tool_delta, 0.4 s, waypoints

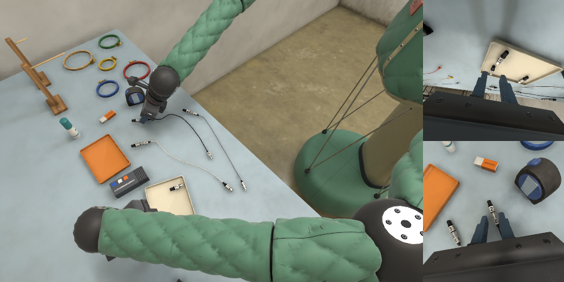R -268 701 562, -53 85 5, 9 0 100, 25. L -136 671 178, 50 82 27, -47 0 88, 27. Camera 1527, -3 84 54, 100 3 0

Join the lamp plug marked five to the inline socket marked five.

R508499472515500475507 L499500500500500500505
